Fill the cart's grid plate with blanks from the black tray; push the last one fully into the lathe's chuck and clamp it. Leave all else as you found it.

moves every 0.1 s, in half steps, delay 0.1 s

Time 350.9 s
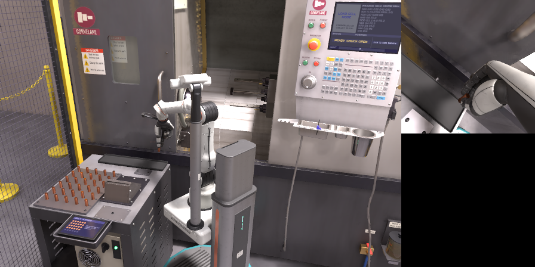C524 R437721707487597479507522597005t522553676i533579678m509579678r486559580l469559573e509631609

R591448492483518520500
R591462514484518522500
R585478534484516525500
R580486547486512528500
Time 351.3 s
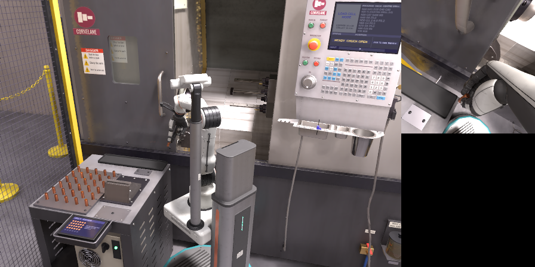C524 R455710707466590472514535593005t522553676i533579678m509579678r486561579l469560572e512633597

R578486557490510530500
R574482562497508532500
R568480564504508532500
R566478565508510531500
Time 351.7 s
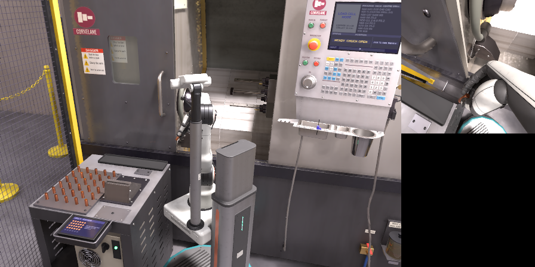C524 R470706719444577470510543590005t522553676i533579678m509579678r486561579l469560572e506631604

R569474568513512530500
R569470568517512530500
R569470568519512528500
R567470570519514528500
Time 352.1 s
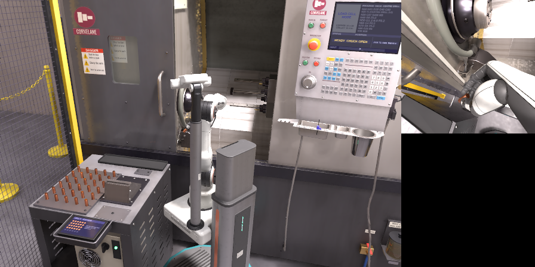C524 R484699735425564482507535593005t522553676i533579678m509579678r486561579l469560572e507631615

R567470570519514528500
R567470570520514527500
R567470570522516526500
R564470569520516527500
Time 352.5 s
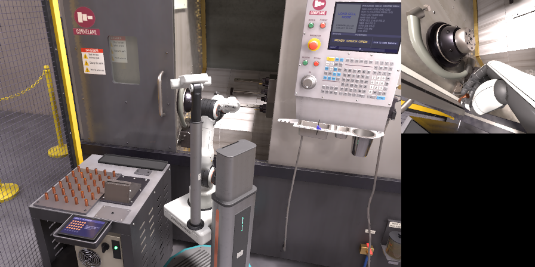C524 R499692752413549497510523597005t522553676i533579678m509579678r486561579l469560572e513633627

R562472573522516529500
R558476574520516530500
R552478573520516530500
R550482573519516528500
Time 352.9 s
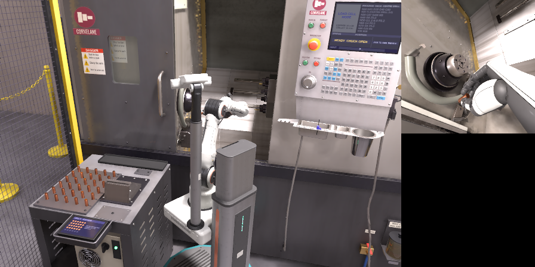C524 R512685768405530512516511598005t522553676i533579678m509579678r486561579l469560572e521637639

R545486574517516530500
R540490573516516531500
R531496574515514534500
R519502576515514534500
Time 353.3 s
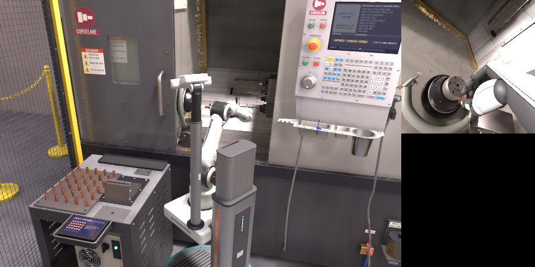C524 R523681786403506524524502597005t522553676i533579678m509579678r486561579l469560572e529644652

R500506570510512530500
R483508560508510527500
R470506543504508519500
R464506525501504512500
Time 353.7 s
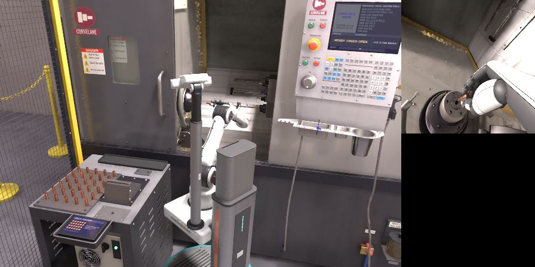C524 R524682801406485529530500595005t522553676i533579678m509579678r486561579l469560572e533654665

R472498509
hold
hold
Rt499512496i499494498
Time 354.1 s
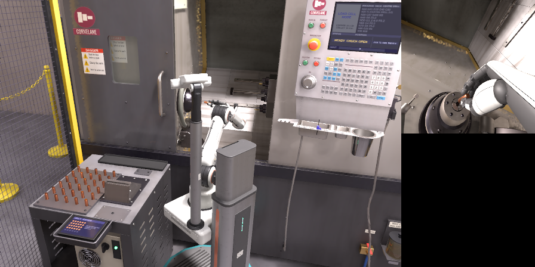C524 R520682803407482530531501595005t522553676i533579678m509579678r486561579l469560572e531655667

R496498498
hold
R496498498
R493496498
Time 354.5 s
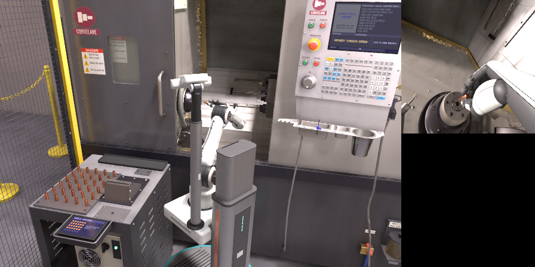C524 R520682803407482531531501595004t521553676i534578678m509579678r486561579l469560572e531655667

hold
hold
R499498496
hold
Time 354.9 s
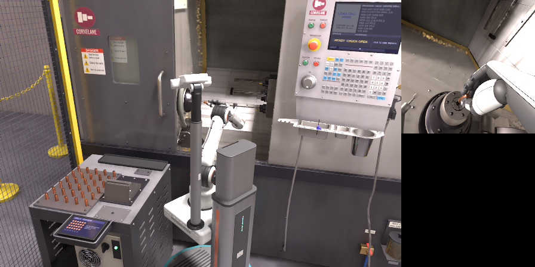C524 R519682803407482531531501595004t521553676i534578678m509579678r486561579l469560572e530654667

R498498497
R488498501501500502500
R479500506502498503500
R476502505501498504500
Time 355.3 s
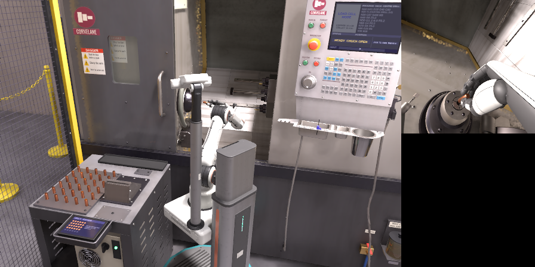C524 R518682803407481530531501595004t521553676i534578678m509579678r486561579l469560572e530654667

R480500503
R484498502
R488496501
R493498500
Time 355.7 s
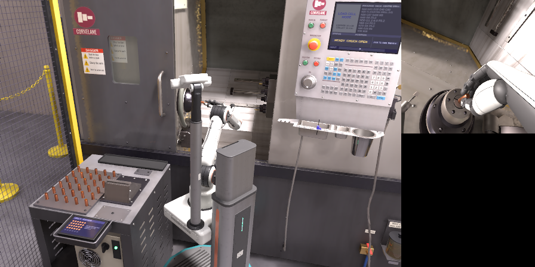C524 R514682805407479530530501595004t521553676i534578678m509579678r486561579l469560572e528655668

R494500499
R494500499
R496500498
R499496498500500493500
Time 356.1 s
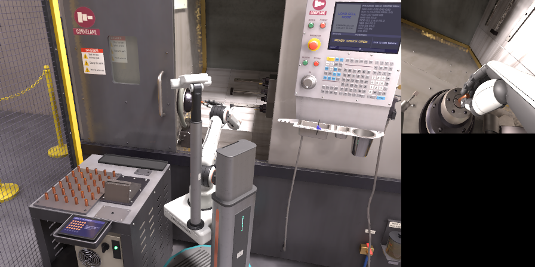C524 R513683805407479530530501595004t521553676i534578678m509579678r486561579l469560572e528655668

R499490498498500484500
R496482498495500476500
R492480499492500473500
R493482498496500481500
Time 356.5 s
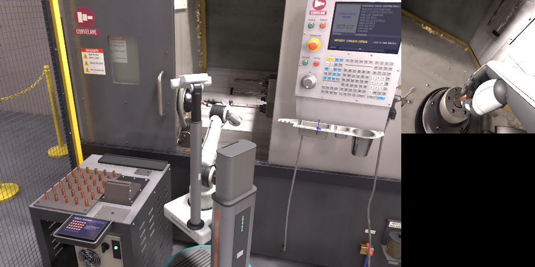C524 R512681805405492530530500595005t521553676i534578678m509579678r486561579l469560572e528653666

hold
hold
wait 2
R500498497
R502498496
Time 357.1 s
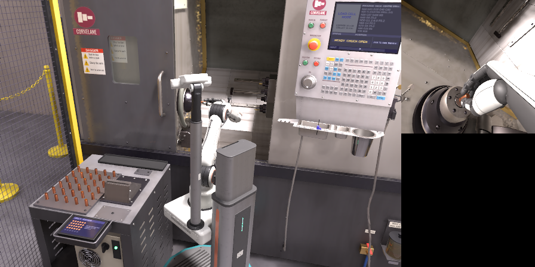C524 R511680805405498530530500595005t521553676i534578678m509579678r486561579l469560572e527651664

hold
R500496497
hold
hold
R493498498
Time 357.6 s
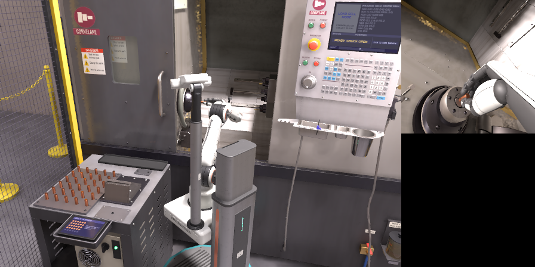C524 R512680805405498530530500595005t521553676i534578678m509579678r486561579l469560572e527651664

R487498500
R484498502
R486498501t500509497i499496499m500494497
R492498499t500503499i500499499m500498499
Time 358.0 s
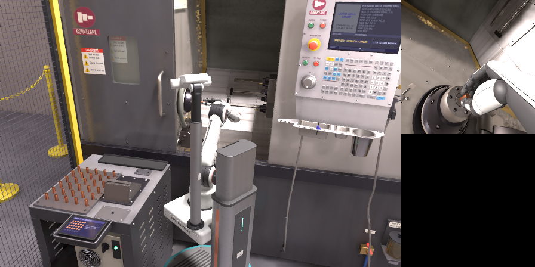C524 R510680806405498530530499595005t521553676i534578678m509579678r486561579l469560572e526651664

R495496496t500499500i500501500m500501500
Rt500499500i500502500
Rt500498500i500502500m500502500
R499498498t500498500i500502500m500503500
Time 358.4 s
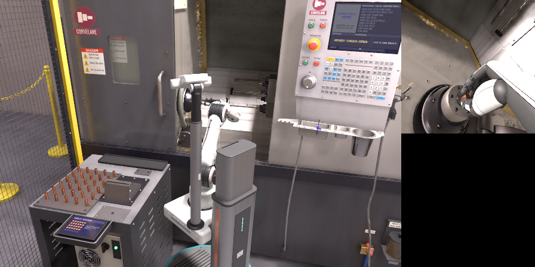C524 R509680806405498530530500595008t521551676i534580678m509580678r486561579l469560572e526651664

R502498499t500496500i500504500m500505500
R514498495t500497500
R526498491t500499500r500500501l500500501
R534498492i500502500m500501500r500496504l500500504
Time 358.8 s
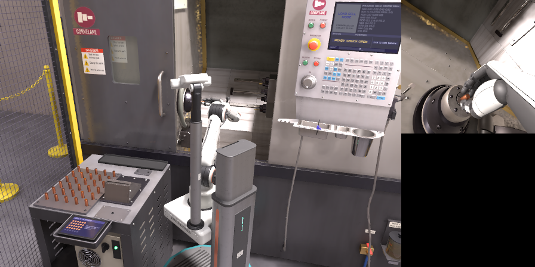C524 R510680806405498530530499595016t521547676i534584678m509585678r486561579l469560572e526651664

R533498498r500497509l500498505
R523498510t500499500r500499506l501496508
R511498522r500500504l501498505
R496498521r500500503
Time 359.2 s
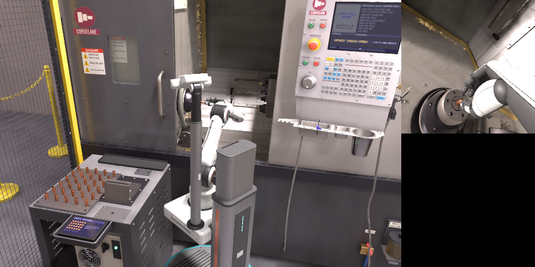C524 R516680806405498530530500595017t521548676i534586678m509586678r486558587l469558578e529653666

R488498511l501500502
R484496505r500500503l500500502
R484498502r500500503l500500502
R483498500r500500503l500499502
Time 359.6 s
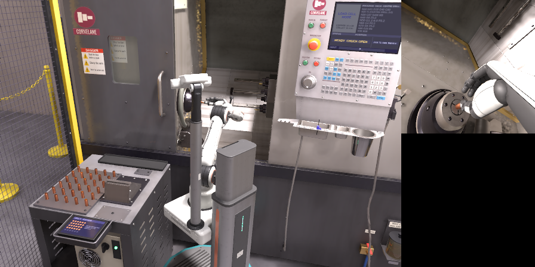C524 R515680810404498530530499596018t521547676i534586678m509586678r486557590l469557582e529655668

R483498500r500500503l501499501
Rl501499501
hold
R503498498t501500501
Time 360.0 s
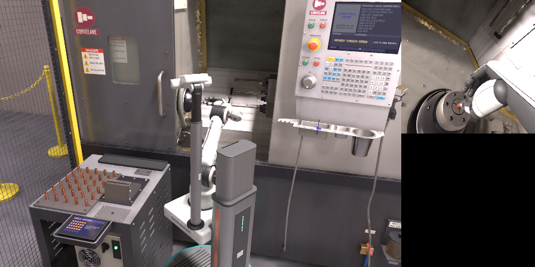C524 R513680810405498530530499595018t521547676i534586678m509586678r486557594l470556584e528655668

R518498494
R539498488
R551498484
R546498488
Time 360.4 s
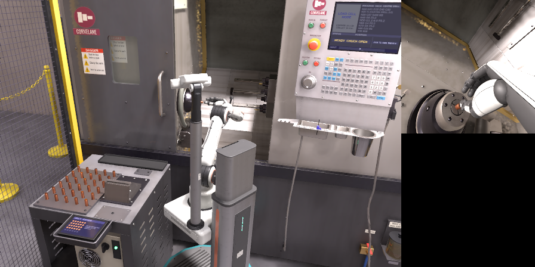C524 R517680809405498530530500595018t522547677i534586678m509586678r486557594l470556584e530655668

R533498490
R517498492
hold
hold
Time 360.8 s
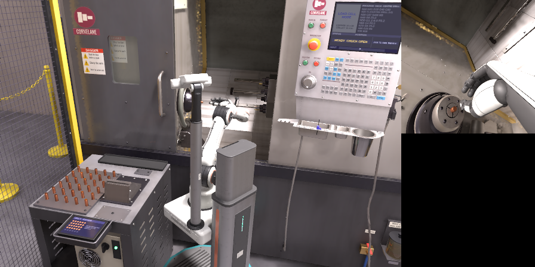C524 R524680808405498530530500595018t522547677i534586678m509586678r486557594l470556584e533656668

hold
Rt506502500i500507502m500501500
Rt538516495i503537503m501521506r500499507l500500502
Rt563542478i504576490m501568505r497513549l500499519
Rt562565456i503593470m499606484r490572576l489530557
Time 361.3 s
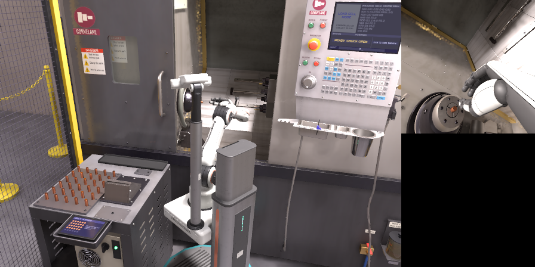C524 R524680808405498530530499595023t534551677i535598680m509591680r486557595l470556585e533656668

Rt528575441i501577458m496594469r489634543l475591552
Rt495560450i499539471m496555469r492624499l473609518
Rt485533471i500515485m498520483r499568474l483584479
Rt490510494i498499502m500505496r501517487l496534478
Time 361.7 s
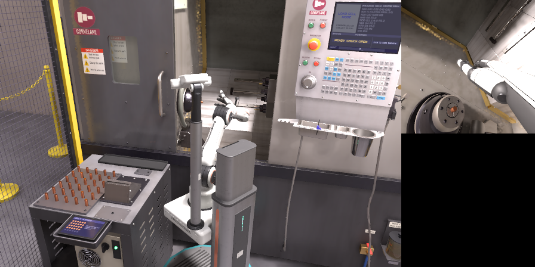C524 R524680808405498530530499595047t594634615i538699643m507705657r475679660l446638645e533656668

Rt499490508i491468527m499470519r501491507l499508493
Rt492469518i485421542m499404523r503435524l503471519
Rt477451516i490387531m501364477r508377495l516412516
Rt458440502i497403509m503392437r509381441l524391475
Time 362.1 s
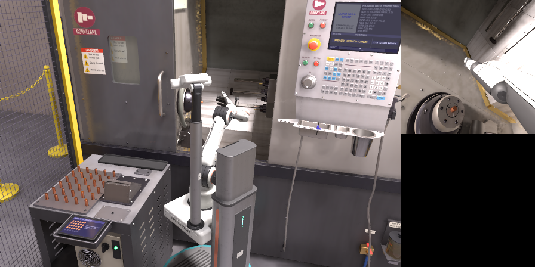C524 R524680808405498530530499595014t581633618i528666669m505669675r476675662l443664631e533656668

Rt460450491i501446496m502452439r506433430l519422445
Rt472470493i501481496m501491472l513474452
Rt489488495i500496499r501498489l504497481
Rt493497495i500495499m501499497r500501493l501499492
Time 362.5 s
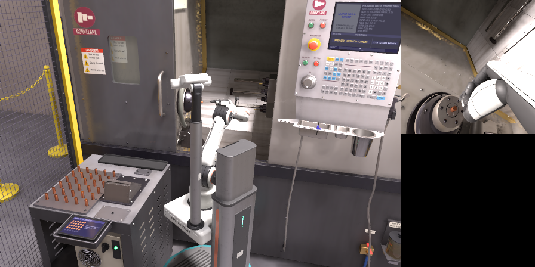C524 R524680808405498530530499595000t537567621i524573678m508562612r485556602l468555594e533656668

R505496494t498498495m501500494r500501494l500500494
R517494482t498498498
R531486464501502494500t499499498
R544472445503504490500t499500498
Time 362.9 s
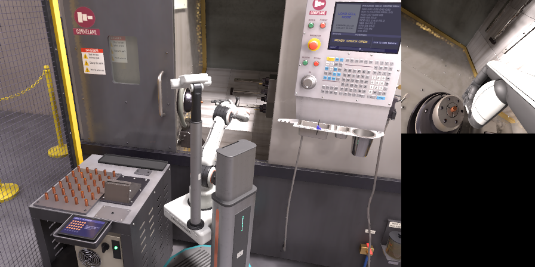C524 R526680806405498530530499595000t531563616i524568677m509562606r486557594l468555585e533656667

R546456431504504485500
R548444421504506479500
R545436416505508476500
R544434415505508474500
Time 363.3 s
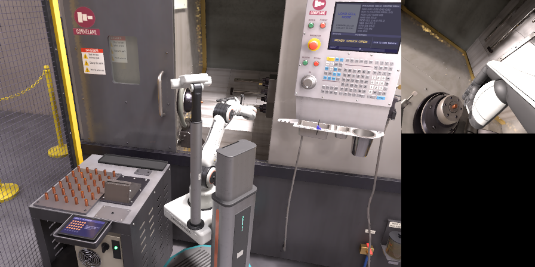C524 R536672793407507535534494594000t530562614i525567677m509562605r486557594l468555585e533647655

R539436416507508472500
R538436414508510474500
R538434411510510473500
R537438412508510471500
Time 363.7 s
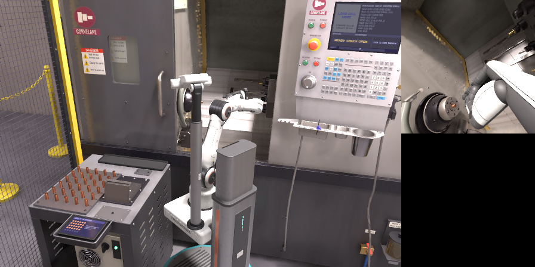C524 R546660775413522544541482590000t530562614i525567677m509562605r486557594l468555585e527637637

R538438411508512471500
R538438411510512473500
R540440413511510474500
R541440412511512474500
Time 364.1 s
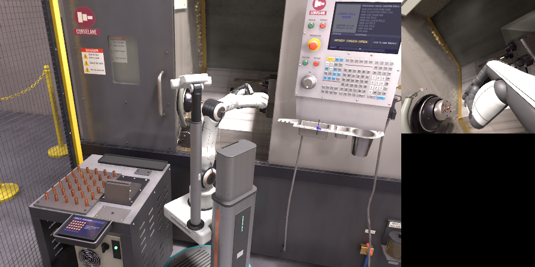C524 R555647756424536555545467583000t530562614i525567677m509562605r486557594l468555585e517632623

R542442413511512474500
R542442413512512476500
R540442417512510476500
R541440414514512475500
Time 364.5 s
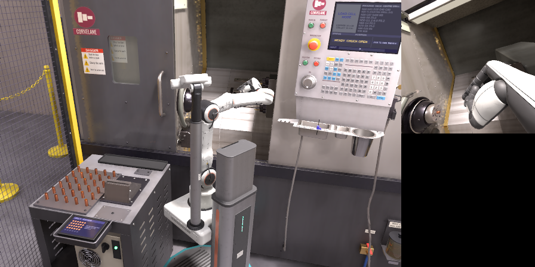C524 R566636738438543566546452575000t530562614i525567677m509562605r486557594l468555585e509631613

R539442416515512476500
R539442416516512478500
R538440414518512477500
R538442417518512477500
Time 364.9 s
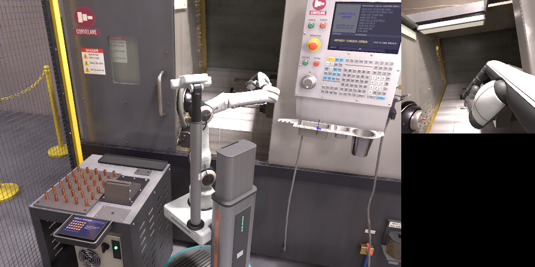C524 R576623720454545576543436564000t530562614i525567677m509562605r486557594l468555585e501631610

R538440414518514477500
R535442416518516477500
R536444415519516478500
R538446414520518480500
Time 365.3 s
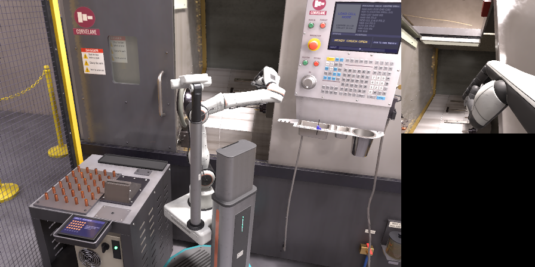C524 R585610702471541587537421550000t530562614i525567677m509562605r486557594l468555585e497632610

R539448416523518480500
R539450416524520482500
R542456416524520482500
R544458415524522482500
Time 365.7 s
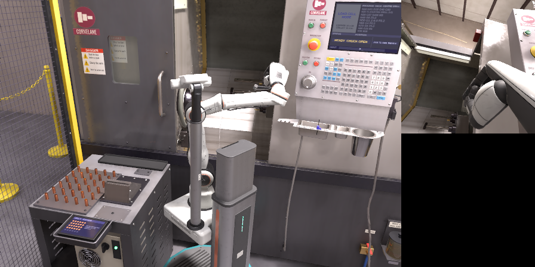C524 R595598683490529595530410531000t530562614i525567677m509562605r486557594l468555585e495632612

R546464415524522485500
R545466416524524485500
R546468415521526484500
R550470413521526484500
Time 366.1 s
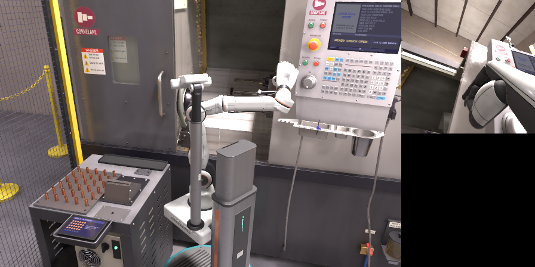C524 R606589664509513599522403510000t530562614i525567677m509562605r486557594l468555585e497632613

R552474416519526486500
R555476416518528487500
R556478418515528486500
R562482419512530486500
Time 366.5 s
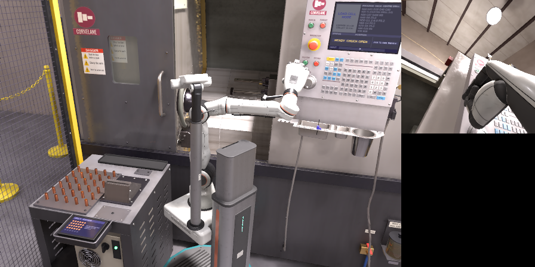C524 R618583645529497596511401494000t530562614i525567677m509562605r486557594l468555585e502631613

R565484424509530486500
R569486428506530488500
R570490437504530489500
R572492449502530489500
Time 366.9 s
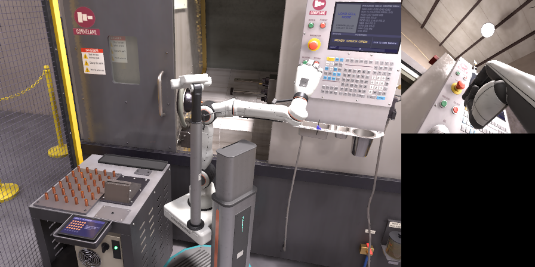C524 R633579627548488587499401487000t530562614i525567677m509562605r486557594l468555585e512631610

R563496468501524492500
R547498492501516494500
R528498507500510497500
hold
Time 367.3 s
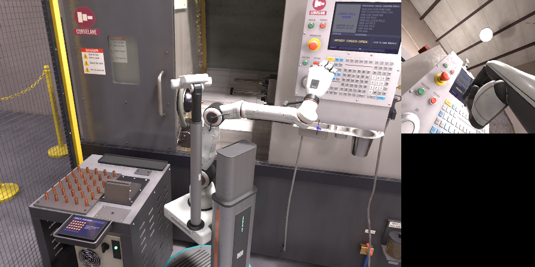C524 R647578619560485578491401488000t530562614i525567677m509562605r486557594l468555585e520632606

hold
hold
R498498501
R501498504
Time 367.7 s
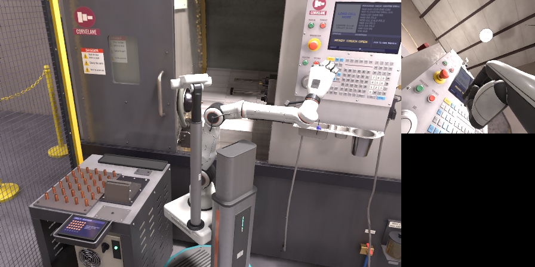C524 R649578620562485577491401488000t530562614i525567677m509562605r486557594l468555585e520632607

R505498516
R512500533
R524500555
R530500567
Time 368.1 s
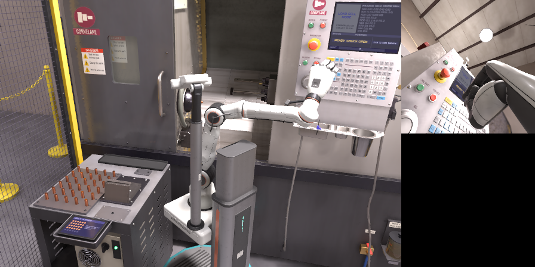C524 R651577623562485577491401488000t530562614i525567677m509562605r486557594l468555585e521632607

R530500570
R526498561
R519498548
R512500533
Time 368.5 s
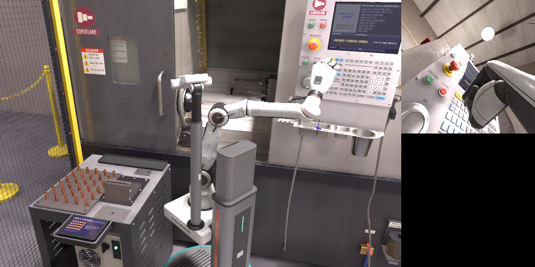C524 R658577637561485577491401488000t530562614i525567677m509562605r486557594l468555585e525633608

R508500524
R504498519
R503498518
R502498516
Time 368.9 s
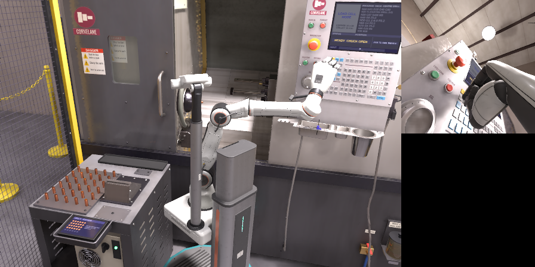C524 R661578643562485577491401488000t530562614i525567677m509562605r486557594l468555585e527634609

R500498510
hold
R494500495
R487500482
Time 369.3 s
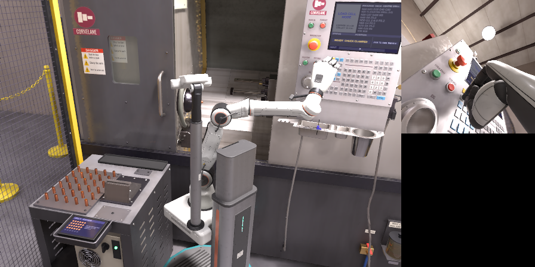C524 R661577645562485577491401488000t530562614i525566676m509562605r486557594l468555585e527634609

R481498464i500502501
R473496448i500501500
R468498434
R464498429
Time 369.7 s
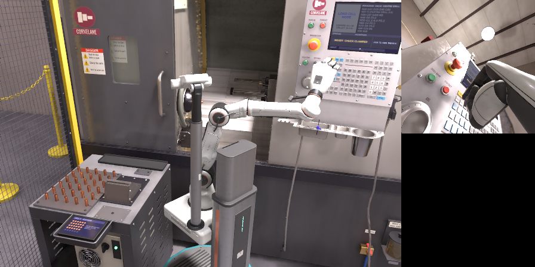C524 R658577637562485577491401488000t530562614i525568677m509562605r486557594l468555585e524633608

R465498434i500499500
R471498444
R479500458i500500501
R487498472
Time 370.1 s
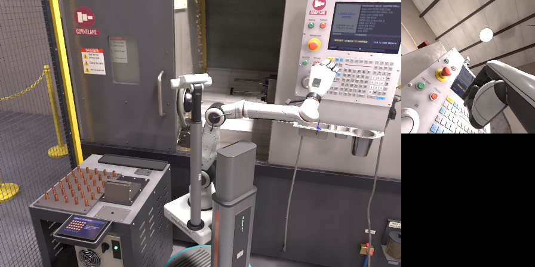C524 R651577623562485577490401488000t530562614i525567677m509562605r486557594l468555585e521633607

R490498487
Ri499502501
hold
hold
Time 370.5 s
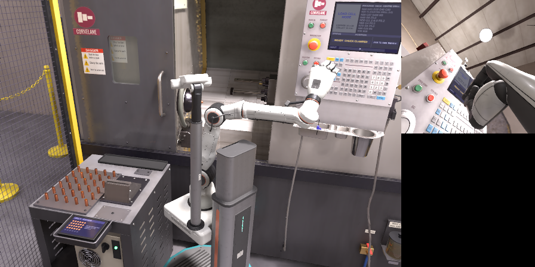C524 R649577619562485577491401488000t530562614i525565676m509562605r486557594l468555585e521632606

hold
Ri500501500
R498500504
R498500507
